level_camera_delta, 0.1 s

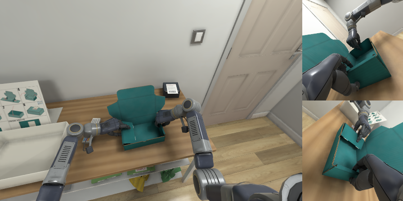R 55 613 423, -9 98 16, -99 -10 5, 0, tips 11 39 123, 17 56 123, 7 45 62, -10 43 56, -22 41 51. L -156 612 386, 45 86 26, -79 52 -34, 28, tips 15 -22 124, 15 -84 126, 6 -44 68, -10 -40 63, -21 -40 57. Base. Camera 658, 0 69 72, 100 0 0

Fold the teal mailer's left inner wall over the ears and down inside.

R499508498499499500500t508532484i503477488m500500500r500500500l500500500 L503513500496500518493t500497500i500506500m500501502r500500499l500500500 B500500500
